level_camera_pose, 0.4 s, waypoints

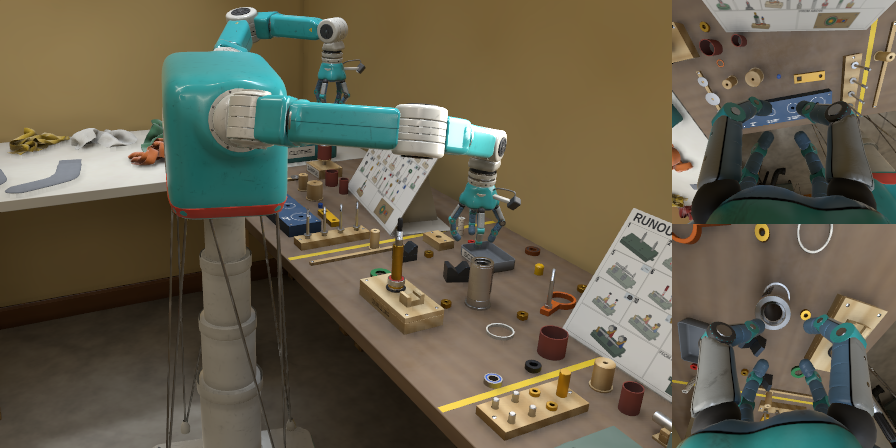R 325 601 1421, -1 100 1, -100 -1 3, 58, tips 0 -36 123, 36 0 123, 0 36 123, -36 0 123. L -2 447 2012, 0 100 0, 87 0 -49, 40, tips 0 27 123, 27 0 123, 0 -26 123, -27 0 123. Base. Camera 771, 1 38 93, 100 -3 0
R581650605499600501400499503058t500500500i500500500m500500500r500500500 L500612753500600500587500451040t500500500i500500500m500500500r500500500 B500500500

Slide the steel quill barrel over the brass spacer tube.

R587656606500600501401500512059r500500501 L499612753500600500587500451040r499500500
